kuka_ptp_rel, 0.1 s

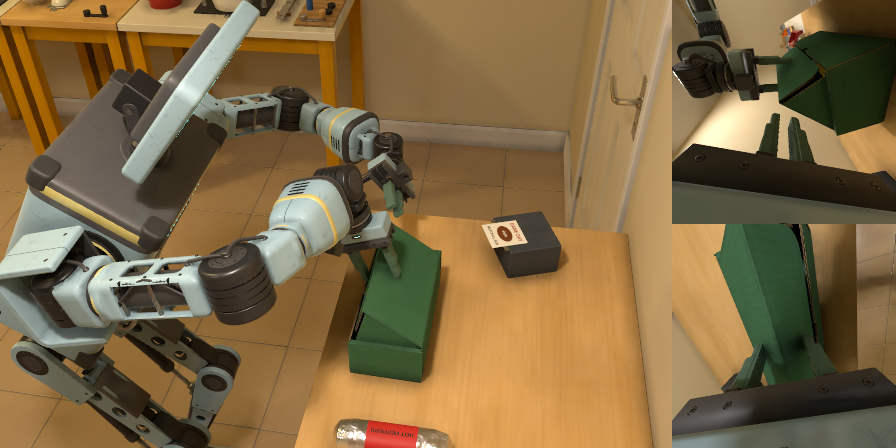R joints 140 10 -100 92 -94 81 -6, 553 12 137, 36 -2 -93, -93 2 -36, 52. L joints 83 61 -57 99 -17 44 -36, 552 185 158, 23 -97 2, 57 12 -81, 14. Torso joints 332. Base. Camera 754 -1032 1132, -20 75 -63, 97 22 -5

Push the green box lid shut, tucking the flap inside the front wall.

R: PTP_REL {A1 0.14, A2 0.07, A3 -0.93, A4 2.24, A5 -2.86, A6 -0.66, A7 3.00}
R: GRIP(51.4)
L: PTP_REL {A1 -0.39, A2 0.77, A3 -0.61, A4 2.53, A5 0.12, A6 -8.49, A7 2.57}
L: GRIP(41.8)
